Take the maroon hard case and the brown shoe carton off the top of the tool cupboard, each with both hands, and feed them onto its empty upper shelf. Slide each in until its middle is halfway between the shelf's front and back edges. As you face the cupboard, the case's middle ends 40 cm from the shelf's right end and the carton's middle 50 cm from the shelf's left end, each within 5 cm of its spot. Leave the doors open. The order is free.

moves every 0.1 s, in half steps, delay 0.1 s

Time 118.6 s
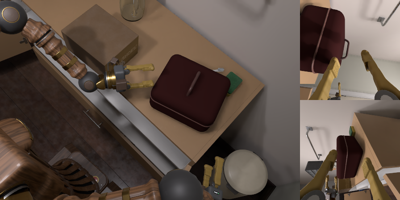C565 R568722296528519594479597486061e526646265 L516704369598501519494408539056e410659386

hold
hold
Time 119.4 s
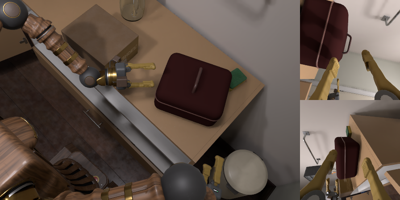C565 R568721298532526591471594484061e524639266 L517704371599505511499412547057e407656388

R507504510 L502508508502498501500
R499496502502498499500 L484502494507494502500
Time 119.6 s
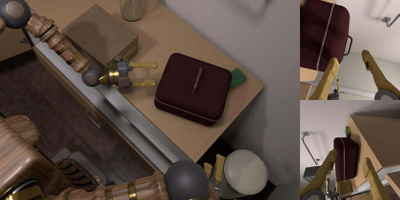C565 R570723300532527591470594483061e524640266 L519707374599505511500412547057e407656388

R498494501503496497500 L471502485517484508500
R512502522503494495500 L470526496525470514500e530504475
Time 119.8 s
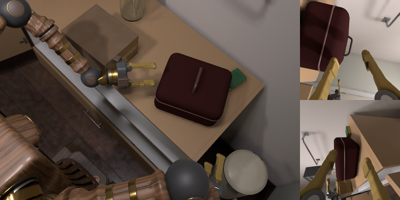C565 R570722300531526591471594484061e524639266 L517706372599506513499411545057e407655388

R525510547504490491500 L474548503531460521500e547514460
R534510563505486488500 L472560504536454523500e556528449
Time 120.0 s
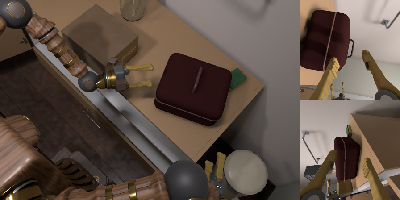C565 R571723303530525592472595484061e524641267 L515709373597509523500407538057e409653387

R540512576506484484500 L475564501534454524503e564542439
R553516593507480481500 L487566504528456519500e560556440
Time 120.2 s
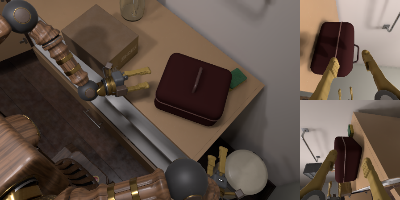C565 R574724308526522594477596484061e525644268 L512714373592512537502404527058e413654383

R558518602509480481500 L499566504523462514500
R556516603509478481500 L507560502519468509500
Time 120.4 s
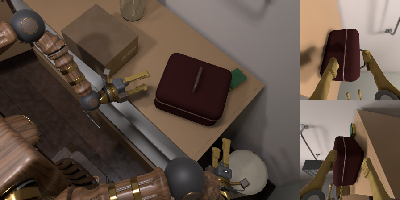C565 R581726319520517596485598486061e525654271 L512722374584514552505402518060e421660375

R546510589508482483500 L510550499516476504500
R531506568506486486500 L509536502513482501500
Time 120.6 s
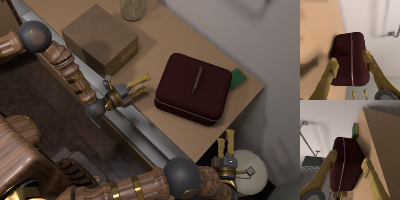C565 R585727326516514598490599487061e525659272 L513726374581513558506401515060e423663372

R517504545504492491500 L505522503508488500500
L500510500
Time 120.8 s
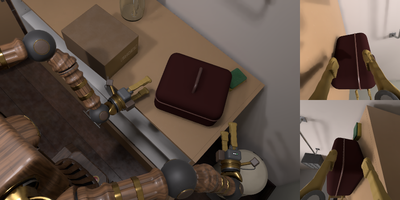C565 R589729333511512599495599489061e524670273 L514729375577510563505401511060e426669367

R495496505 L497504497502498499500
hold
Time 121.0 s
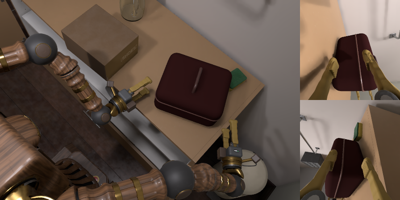C565 R589729334511511599495599489061e524671273 L514730375576510564505401510060e426670366

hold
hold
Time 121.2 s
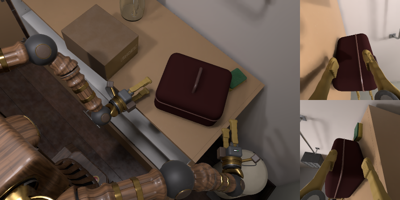C565 R589729334511511599496599489061e524671273 L514730375576510564504401510060e426670366

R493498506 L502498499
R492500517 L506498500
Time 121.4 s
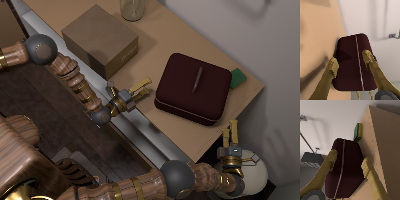C565 R589729334511511599496599489061e524671273 L514730375576510564504401510060e426670366

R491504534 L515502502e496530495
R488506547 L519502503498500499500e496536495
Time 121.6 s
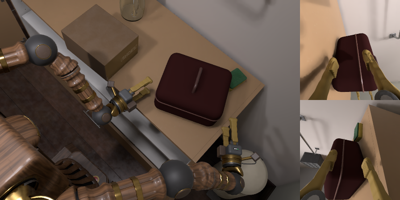C565 R589729336511511599496599489061e524672274 L515730375576510564504401510060e426670366

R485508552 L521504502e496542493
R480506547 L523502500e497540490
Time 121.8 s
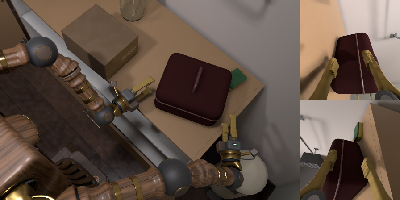C565 R589730341511511599496599489061e523674275 L517731375576510564504401511060e426672366

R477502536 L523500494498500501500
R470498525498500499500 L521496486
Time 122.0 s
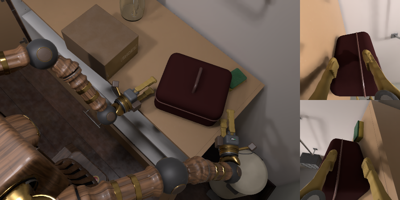C565 R589731346511511599496599489061e522677277 L519731376576510564504401511060e426674365

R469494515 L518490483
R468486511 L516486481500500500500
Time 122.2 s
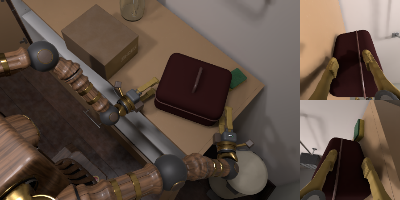C565 R587732348511512599496599489062e521677278 L521731375576511564504401512060e426676364

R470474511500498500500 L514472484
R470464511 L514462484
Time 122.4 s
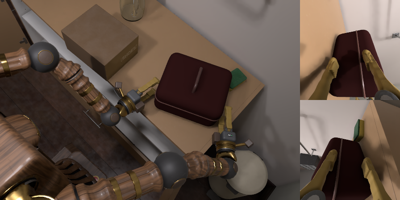C565 R587731348513512598496599488062e521674280 L522731375575511565504401512060e427675363

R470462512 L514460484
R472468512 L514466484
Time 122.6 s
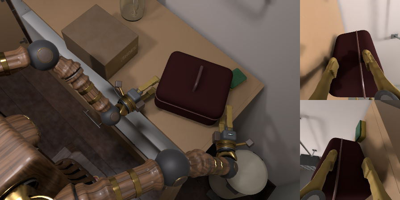C565 R587728348514512598496599488062e522670280 L521728375575511566505401512060e427673364

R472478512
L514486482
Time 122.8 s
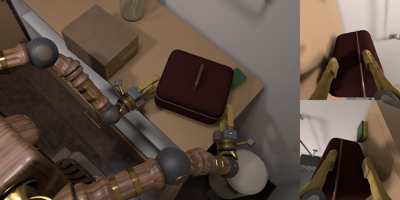C565 R587726348514512598496599488062e522667281 L521725375574511566505401512060e427671364

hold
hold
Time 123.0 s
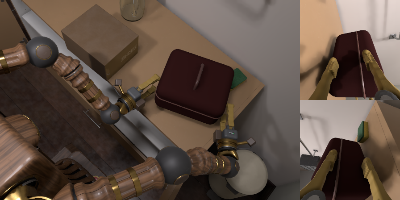C565 R587726348514512598496599488062e522666281 L521725375574511566504401512060e427671365

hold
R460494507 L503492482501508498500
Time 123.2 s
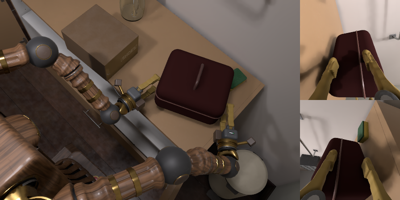C565 R587726348514512598496599488062e522666281 L521725375574511566504401512060e427671365

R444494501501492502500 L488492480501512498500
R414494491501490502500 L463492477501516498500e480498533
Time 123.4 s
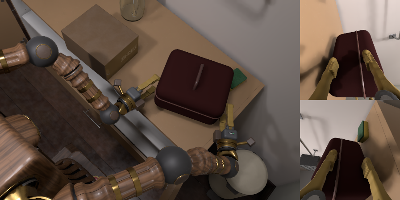C565 R586725348514512598496599488062e522666281 L521725375575511565504401512060e427670365

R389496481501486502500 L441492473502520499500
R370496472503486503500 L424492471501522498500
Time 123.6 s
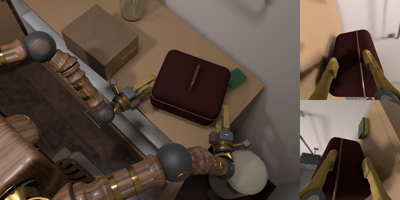C565 R579725345513512598495599488062e521659282 L514725374578511562505401512060e423668371

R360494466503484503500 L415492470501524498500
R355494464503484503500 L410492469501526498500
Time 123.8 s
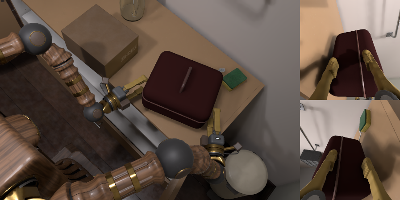C565 R571725342511512599495599489062e521656283 L508725373581511558505401512060e422666373

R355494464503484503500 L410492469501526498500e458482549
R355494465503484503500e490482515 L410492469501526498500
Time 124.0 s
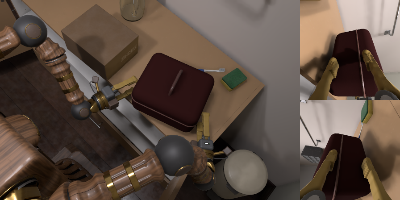C565 R561725338509511599495599489062e520651284 L499725371584511553506401511060e418664378

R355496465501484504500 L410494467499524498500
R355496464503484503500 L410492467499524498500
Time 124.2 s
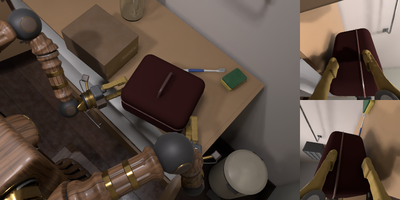C565 R550725334506511599494599489062e519647284 L490724370587511547506401511060e414662383

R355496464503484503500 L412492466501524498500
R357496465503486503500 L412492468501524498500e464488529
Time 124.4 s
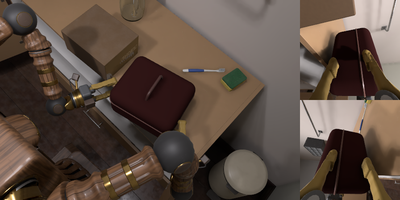C565 R539725330503511599494599489062e519645284 L481724368590511542507401511060e410660386

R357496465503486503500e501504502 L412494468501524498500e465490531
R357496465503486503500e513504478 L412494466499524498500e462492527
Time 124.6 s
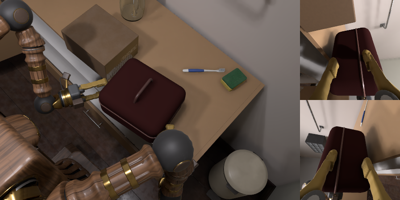C565 R528724326501510599493599490062e518645285 L472724367592511537507401511060e407659389

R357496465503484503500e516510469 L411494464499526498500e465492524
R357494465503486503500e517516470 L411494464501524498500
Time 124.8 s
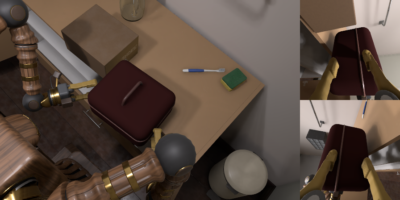C565 R517724322499510599493599490062e520645282 L463724366595511531508401510060e403659391

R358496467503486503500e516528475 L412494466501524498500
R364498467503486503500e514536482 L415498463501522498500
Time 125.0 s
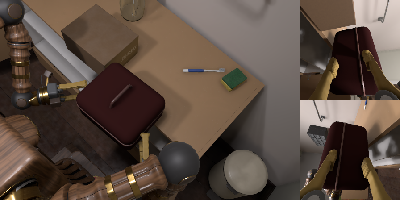C565 R507724318496509599492599490062e522646278 L454724364596511525508401510060e400659393

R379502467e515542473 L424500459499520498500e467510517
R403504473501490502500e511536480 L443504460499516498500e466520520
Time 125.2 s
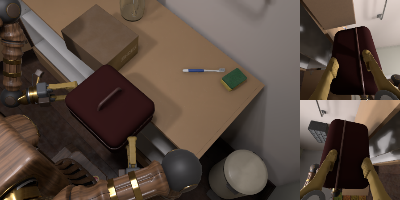C565 R496724314493509599492599491062e524650275 L446724362598510519509401509060e397659395

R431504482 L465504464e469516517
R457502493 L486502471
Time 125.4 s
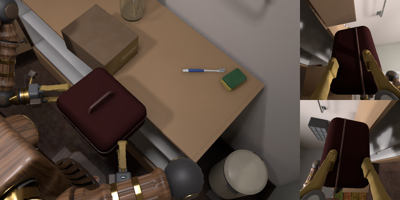C565 R489725311492509599492599491062e525654271 L440724360598510516509401510060e394662397

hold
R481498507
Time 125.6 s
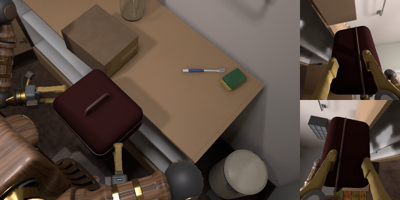C565 R487725310491509599492599491062e526657270 L439725359598511515509401510060e391664398

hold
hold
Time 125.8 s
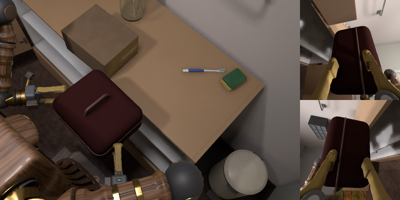C565 R487725310491508599492599491062e526657270 L439725359598511516509401510060e391665398

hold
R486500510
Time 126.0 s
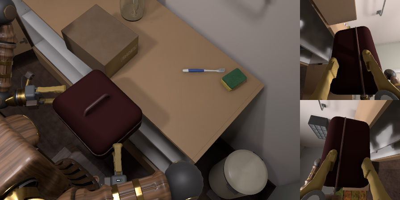C565 R487725309491508599492599491062e526657270 L438725359598511516509401510060e391665398

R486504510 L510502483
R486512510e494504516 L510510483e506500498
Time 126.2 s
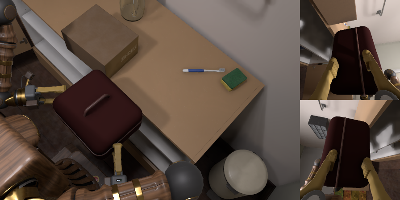C565 R487725309491508599492599491062e526657270 L438725359598511516509401510060e391665398

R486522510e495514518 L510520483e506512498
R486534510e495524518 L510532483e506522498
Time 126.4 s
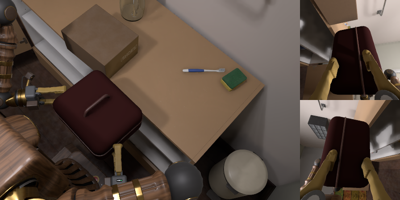C565 R487727309491508599492599491062e526658270 L438727359598511516509401510060e391665398

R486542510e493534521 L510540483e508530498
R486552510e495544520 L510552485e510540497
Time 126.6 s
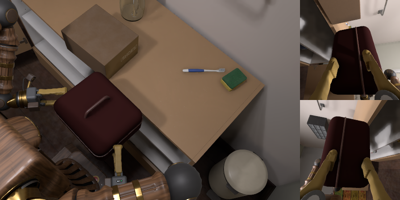C565 R487731309491508599492599491062e526663270 L438731359598511516509401510060e391671398

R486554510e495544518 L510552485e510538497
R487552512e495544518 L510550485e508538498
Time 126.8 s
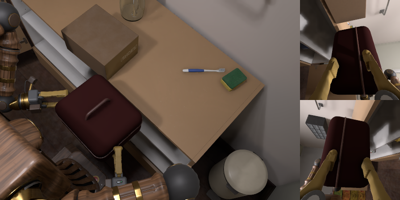C565 R487735309491508599492599491062e526666270 L439735359598511516509401510060e391673398

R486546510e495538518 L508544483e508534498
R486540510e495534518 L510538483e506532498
